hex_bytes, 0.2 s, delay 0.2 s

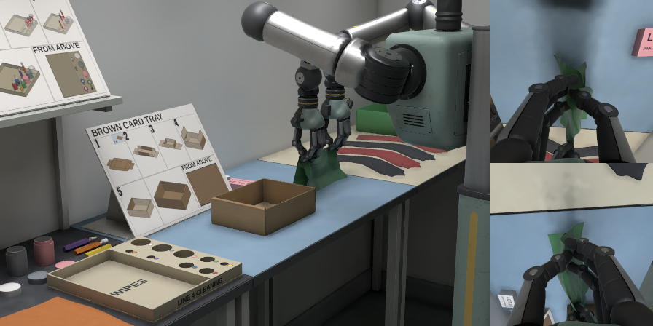R 270 539 2319, 0 100 0, 82 0 -57, 0, tips 0 -7 144, 23 -1 144, 0 10 147, -23 -1 144. L 177 540 2178, 0 100 -1, -82 0 57, 0, tips 0 6 144, 23 2 144, 0 -12 148, -23 0 144. Base. Camera 646, 0 25 97, 100 1 0

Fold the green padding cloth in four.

80385C798800800800FFF80080080080080080080080080080080080080F7A679A800800800FFF800800800800800800800800800800800800800800800
